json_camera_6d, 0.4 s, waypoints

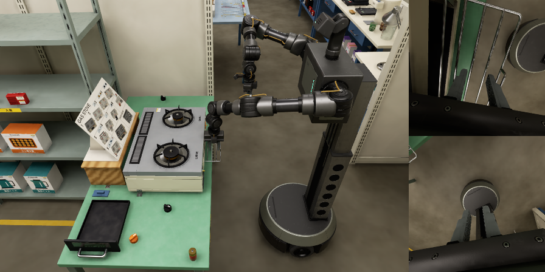R 273 -227 1787, 11 78 62, 31 -62 72, 23. L 58 72 1749, 3 75 66, 100 -1 -4, 37. Base. Camera 2120, -4 -76 -65
{"right": {"position": [0.273, -0.227, 1.787], "rotation": [-0.944, -0.109, 0.312, 0.310, -0.618, 0.722], "gripper": 0.023}, "left": {"position": [0.058, 0.072, 1.749], "rotation": [0.029, -0.657, 0.753, 0.999, -0.007, -0.044], "gripper": 0.037}, "base": [0.000, 0.000, 0.000]}

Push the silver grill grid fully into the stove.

{"right": {"position": [0.273, -0.227, 1.786], "rotation": [-0.944, -0.109, 0.311, 0.310, -0.618, 0.722], "gripper": 0.023}, "left": {"position": [0.061, 0.036, 1.718], "rotation": [-0.068, -0.655, 0.752, 0.998, -0.031, 0.063], "gripper": 0.070}, "base": [0.000, 0.000, 0.000]}
